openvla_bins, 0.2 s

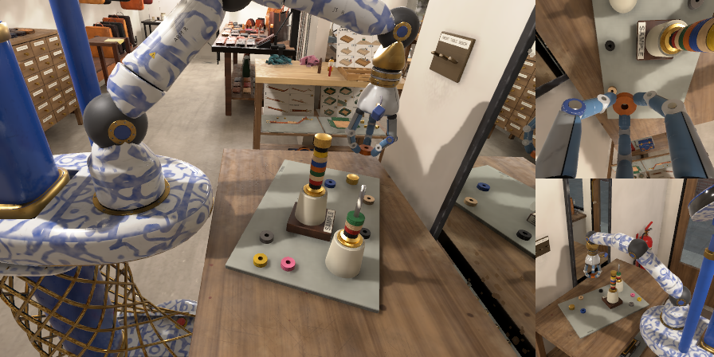R 233 -75 713, -6 83 55, -66 -44 60, 28, tips 0 -22 147, 19 11 146, -19 11 147. Base. Camera 1382, 6 -84 -54

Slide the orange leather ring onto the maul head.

118 133 88 128 128 128 24 128 128 128 129 128 128 128 129 128 128 128 128
